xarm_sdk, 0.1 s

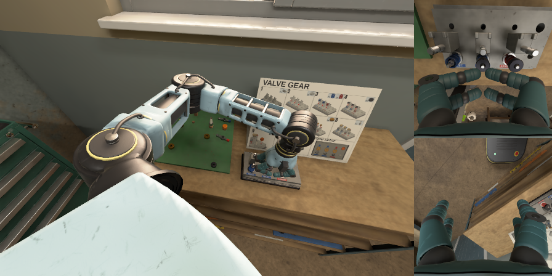R 375 -263 305, 0 0 -100, 0 100 0, 112, tips 19 -66 131, 19 66 131, -19 66 131, -19 -66 131. L 430 112 81, 0 0 -100, 65 -76 0, 5, tips 19 10 108, 19 -11 106, -19 -10 107, -19 10 107. Base. Head 51 50. Camera 101 59 565, 40 50 -77, 78 -63 0
right.set_servo_cartesian([375.3, -263.2, 304.9, 179.9, -0.1, -180.0])
right.set_gripper_position(850)
right.move_thumb(18.6, -65.8, 131.2)
right.move_index(18.6, 65.7, 131.2)
right.move_middle(-18.6, 65.7, 131.2)
right.move_ring(-18.6, -65.7, 131.2)
left.set_servo_cartesian([429.5, 112.5, 81.2, 179.9, -0.1, 40.4])
left.set_gripper_position(35)
left.move_thumb(18.6, 10.2, 107.7)
left.move_index(18.6, -10.6, 106.1)
left.move_middle(-18.6, -9.8, 106.7)
left.move_ring(-18.6, 9.6, 106.8)
base.move(0.0, 0.0, 0.0)
head.move(50.9, 50.1)

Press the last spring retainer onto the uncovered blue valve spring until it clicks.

right.set_servo_cartesian([375.7, -263.1, 304.4, 179.9, -0.1, -180.0])
left.set_servo_cartesian([429.7, 112.7, 94.7, 180.0, -0.1, 40.5])
left.set_gripper_position(37)
left.move_thumb(18.6, 11.2, 108.7)
left.move_index(18.6, -12.6, 109.1)
left.move_middle(-18.6, -10.8, 108.7)
left.move_ring(-18.6, 10.6, 108.8)
